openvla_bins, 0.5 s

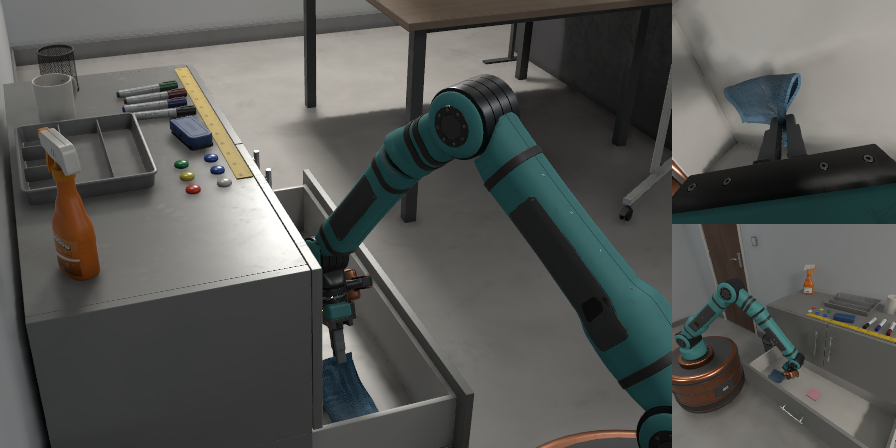R 8 283 1906, 14 99 10, -31 -6 95, 9. Camera 1276, 1 -87 -50

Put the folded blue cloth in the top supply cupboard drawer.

111 134 187 166 123 140 20
